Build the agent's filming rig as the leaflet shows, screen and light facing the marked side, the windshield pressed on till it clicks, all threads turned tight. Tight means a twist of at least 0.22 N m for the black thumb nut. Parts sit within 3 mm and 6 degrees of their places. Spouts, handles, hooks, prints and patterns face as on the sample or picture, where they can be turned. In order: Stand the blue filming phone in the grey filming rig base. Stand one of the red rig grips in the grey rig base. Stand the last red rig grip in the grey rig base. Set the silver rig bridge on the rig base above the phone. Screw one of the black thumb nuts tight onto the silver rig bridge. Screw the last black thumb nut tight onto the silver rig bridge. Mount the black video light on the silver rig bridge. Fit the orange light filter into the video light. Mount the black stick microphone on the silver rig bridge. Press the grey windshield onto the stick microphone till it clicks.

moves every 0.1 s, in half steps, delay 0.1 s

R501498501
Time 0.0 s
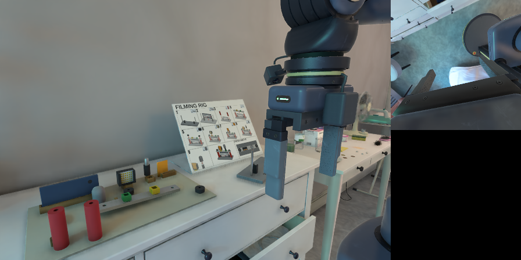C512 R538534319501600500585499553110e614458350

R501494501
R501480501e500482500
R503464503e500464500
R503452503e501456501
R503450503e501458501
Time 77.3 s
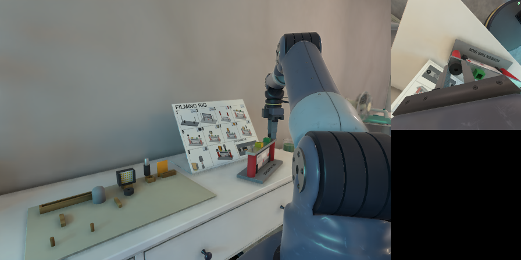C512 R583558477500600500492500400029e567481396

R497502497501612501500
R497502497501612501500
R499502499501612501500
R499502499501614501500
R499502499501606501510
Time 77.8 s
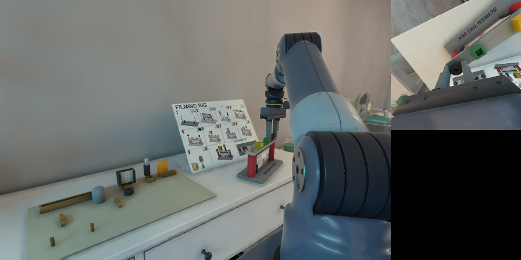C512 R583558477500600500410500456029e567481396

R499502499501568501500
hold
hold
R500498497500492500500
R500498497500456500500
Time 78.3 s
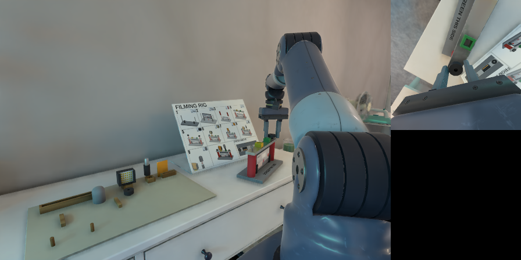C512 R583558477499600500400499495039e567481396

R500498497500416500500
R499498499501396499500
R499498499501394499500
R500498497501392499500
R501498499500392500500
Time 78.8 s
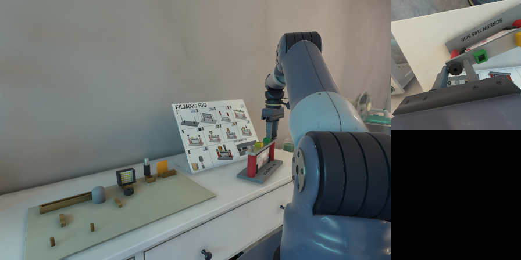C512 R583558477500600500443500418039e567481396

R501498499500390500500
R499498499500392500500
R500498497501392499500
R500498497501394499500
R500498497501392499500
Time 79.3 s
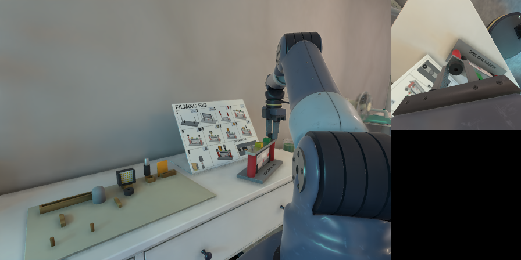C512 R583558477499600500531500405039e567481396

R499498499500392500500
R499498499500392500500
R500500497501394499500
R500498497501392499500
R500498497501392499500
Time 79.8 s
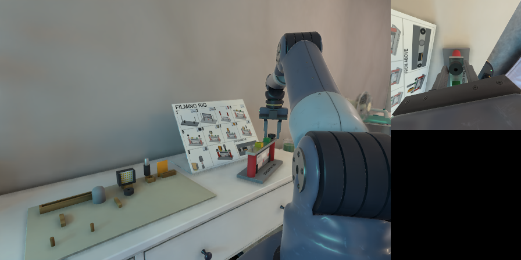C512 R583558477499600500597501475039e567481396

R500498497501394499500
R500498497500392497500
R499498499500392497500
R499498499500392500500
R500498497500394500500
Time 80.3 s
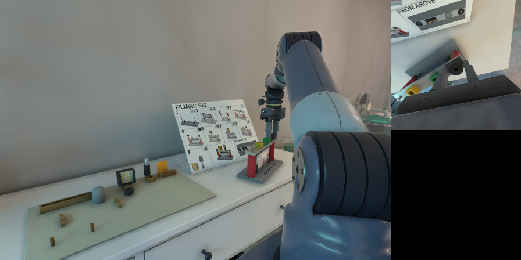C512 R583558477499600500566500576039e567481396

R501498499501392499500
R500498497501392499500
R500498497501392499500
R500498497501392499500
R499498499500400500500
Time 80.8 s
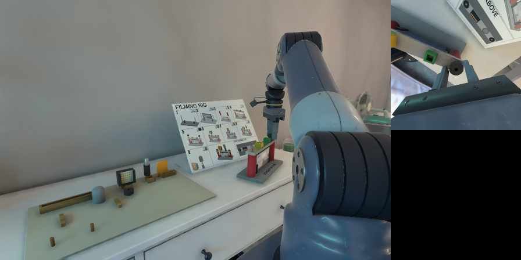C512 R583558477499600500481499598039e567481396

R499498499500436500500
hold
hold
R500498497500500500485
hold
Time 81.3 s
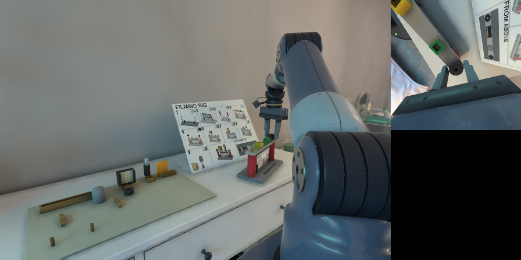C512 R583558477499600500446499584038e567481396

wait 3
R500498497500500500491
hold
hold
R500498497500546500500
R500498497500590500500
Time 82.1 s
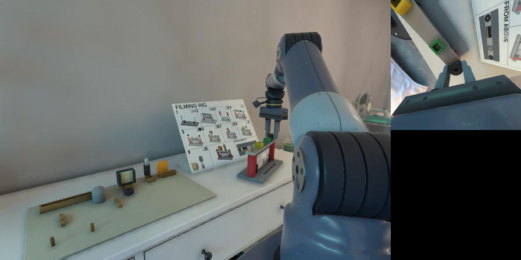C512 R583558477499600500449499586031e567481396

R500498497500606500500
R500498497499608501500
R500498497499608501500
R500498497499608501500
R500498497499608501500
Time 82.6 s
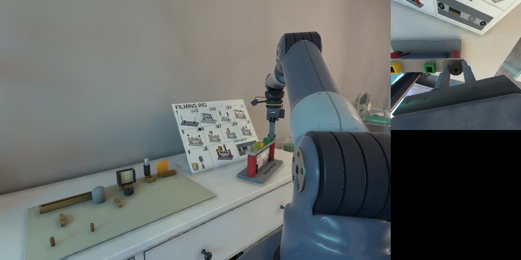C512 R583558477500600500544500590031e567481396

R500498497500608503500
R500498497500608503500
R500498497500606503500
R499498496500608503500
R499498496500608503500
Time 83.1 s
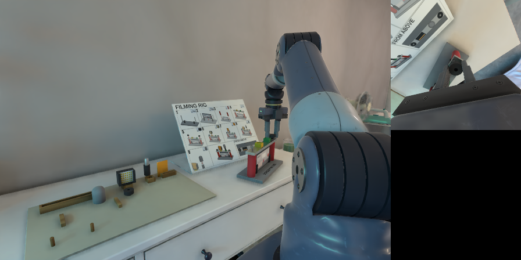C512 R583558477501600500599499511031e567481396

R499498496501608504500
R499498496501608504500
R499498496501610504500
R499498496501610504500
R499500496501608504500
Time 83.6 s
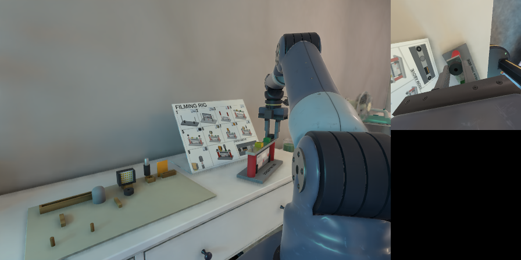C512 R583558477501600500562499421031e567481396

R499500496501606504500
R499500496503608503500
R497500497503608503500
R497500497503610503500
R499500499503608503500
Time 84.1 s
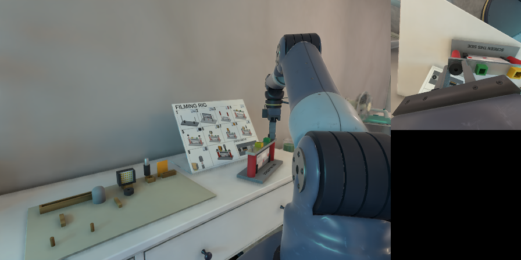C512 R583558477500600499467499406031e567481396

R499500499501606501500
R499500499501608501500
R499500499501608501500
R499500499501600501510
R499500499501564501508
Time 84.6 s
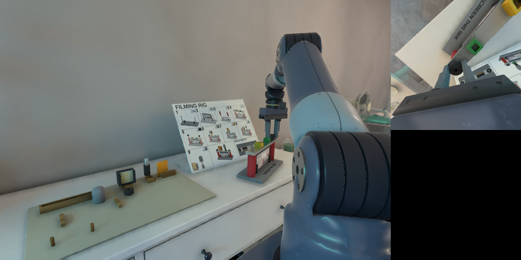C512 R583558477500600500401500486032e567481396

hold
hold
R500496497500492500500
R500496497500456500500
R500498497501418499500
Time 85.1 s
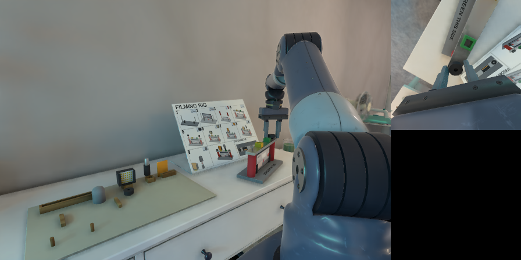C512 R583558477499600500401499490039e567481396

R500498497501398499500
R500498497501394499500
R500498500500396500500
R500498500500396500500
R500498497501394499500
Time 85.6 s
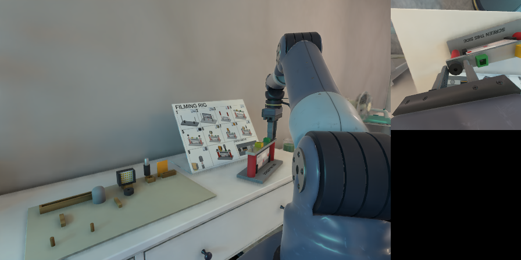C512 R583558477499600500449500414039e567481396

R500498497501394499500
R500498497501394499500
R500498497500396500500
R500498497500396500500
R499498499501394499500
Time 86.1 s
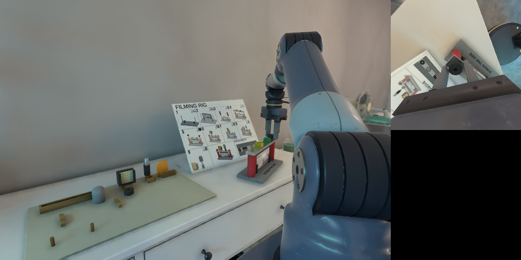C512 R583558477499600500544501410039e567481396

R499498499501394499500
R500498497501396499500
R500498497500396497500
R500498497500396497500
R499498499500394500500
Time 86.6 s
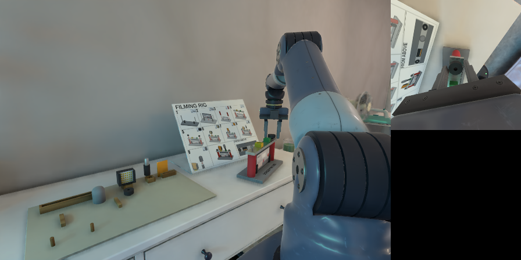C512 R583558477500600500599500486039e567481396

R500498497500394500500
R501498499501396499500
R500498497501396499500
R500498497500394500500
R499498499500396500500
